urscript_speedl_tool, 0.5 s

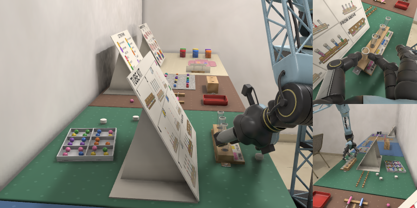R 198 346 886, -34 57 75, 91 0 42, 14, tips 0 -20 175, 30 95 176, 0 18 178, -30 95 176. Base. Camera 402, 0 27 96, 100 -1 0

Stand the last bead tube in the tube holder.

speedl(in_tool([0.009, -0.001, -0.013, 0.00, 0.00, 0.00]), a=5)
rq_move(224)
set_thumb([0.000, -0.014, 0.002])
set_index([0.000, 0.000, 0.000])
set_middle([0.000, 0.019, 0.005])
set_ring([0.000, 0.000, 0.000])
set_base([0.000, 0.000, 0.000])
